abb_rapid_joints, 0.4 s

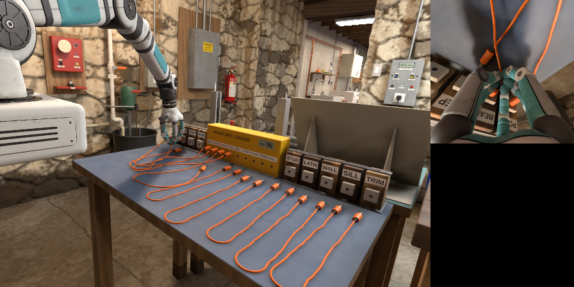R joints -30 66 57 -5 50 -35, 701 352 801, 14 -1 -99, 36 93 5, 5, tips 0 -13 146, 14 -8 148, 8 3 143, -1 10 144, -8 -5 144. Torso joints 664. Base. Camera 5 -519 1074, 72 65 -24, 68 -74 6
MoveAbsJ [-30.1,66.2,56.6,-5.4,50.4,-35.4], vmax, fine, tool0;
g_MoveTo 4.8;
Set_thumb [0.0,-12.5,145.9];
Set_index [14.1,-7.5,147.6];
Set_middle [8.2,3.5,143.4];
Set_ring [-1.1,9.8,144.3];
Set_little [-8.1,-5.1,144.4];
Set_torso [663.8];
Set_base [0.0,0.0,0.0];

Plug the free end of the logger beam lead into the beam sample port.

MoveAbsJ [-29.5,68.6,51.4,-5.3,52.4,-36.2], vmax, fine, tool0;
g_MoveTo 0.0;
Set_thumb [0.0,-2.9,140.5];
Set_index [-3.6,0.9,136.7];
Set_middle [-1.0,-1.6,137.6];
Set_ring [1.3,-2.2,137.4];
Set_little [2.4,0.7,137.6];
Set_base [0.1,0.0,0.0];
